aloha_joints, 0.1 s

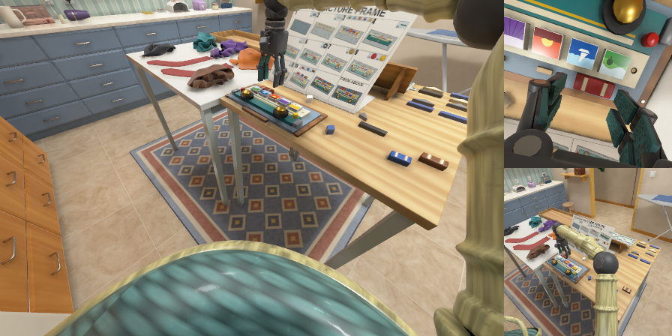R joints 126 -4 63 63 -44 -85 80, 776 228 883, 0 0 -100, 41 91 0, 68. Torso joints 286. Base. Camera 111 31 1135, 62 25 -74, 38 -92 0
[2.205, -0.066, 1.092, 1.108, -0.766, -1.481, 1.399, 0.61, 0.286, 0.000, 0.000, 0.000]

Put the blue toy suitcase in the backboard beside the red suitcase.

[2.241, 0.018, 1.104, 1.225, -0.779, -1.466, 1.408, 0.53, 0.286, 0.000, 0.000, 0.000]
